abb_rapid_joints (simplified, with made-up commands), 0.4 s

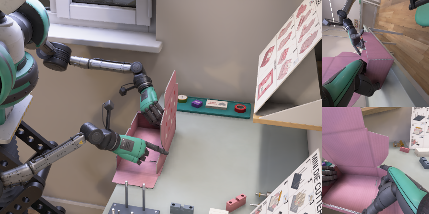R joints 0 16 -30 118 2 -52 70, 443 3 845, 19 66 -72, 96 -29 -1, 96, tips 25 -39 106, 21 133 108, 6 34 83, -9 31 78, -19 32 73. L joints 14 44 -18 95 92 -56 -117, 506 208 828, 64 -20 -74, 25 97 -5, 4, tips 14 -36 124, 21 -55 124, 4 -55 126, -13 -56 122, -27 -57 109. Torso joints 286. Base. Camera 504 -1256 1704, 0 88 -48, 100 1 2
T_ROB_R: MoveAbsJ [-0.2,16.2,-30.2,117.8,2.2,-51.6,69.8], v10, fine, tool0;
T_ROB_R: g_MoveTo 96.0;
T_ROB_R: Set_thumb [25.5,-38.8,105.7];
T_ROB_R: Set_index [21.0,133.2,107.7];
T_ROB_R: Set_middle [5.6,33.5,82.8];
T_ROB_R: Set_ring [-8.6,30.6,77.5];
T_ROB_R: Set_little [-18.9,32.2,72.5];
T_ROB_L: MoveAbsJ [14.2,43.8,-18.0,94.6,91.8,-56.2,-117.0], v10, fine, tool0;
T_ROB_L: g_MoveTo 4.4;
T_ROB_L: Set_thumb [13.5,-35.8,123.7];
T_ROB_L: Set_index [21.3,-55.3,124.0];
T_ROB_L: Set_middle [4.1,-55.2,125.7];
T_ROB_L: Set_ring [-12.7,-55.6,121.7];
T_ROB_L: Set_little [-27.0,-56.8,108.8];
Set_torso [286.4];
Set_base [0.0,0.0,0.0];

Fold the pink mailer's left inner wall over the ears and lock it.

T_ROB_R: MoveAbsJ [-0.5,16.0,-30.2,117.6,2.0,-51.6,70.0], v10, fine, tool0;
T_ROB_R: Set_thumb [24.2,-38.7,105.8];
T_ROB_R: Set_index [18.9,131.0,109.4];
T_ROB_R: Set_middle [5.6,33.5,82.6];
T_ROB_R: Set_ring [-9.1,30.6,77.3];
T_ROB_R: Set_little [-17.1,32.5,73.0];
T_ROB_L: MoveAbsJ [14.2,43.8,-18.0,94.6,91.9,-56.2,-116.8], v10, fine, tool0;
T_ROB_L: g_MoveTo 9.4;
T_ROB_L: Set_thumb [13.4,-34.1,123.9];
T_ROB_L: Set_index [21.4,-57.2,124.3];
T_ROB_L: Set_middle [3.9,-58.3,125.6];
T_ROB_L: Set_ring [-12.8,-58.5,121.8];
T_ROB_L: Set_little [-27.0,-59.3,108.8];
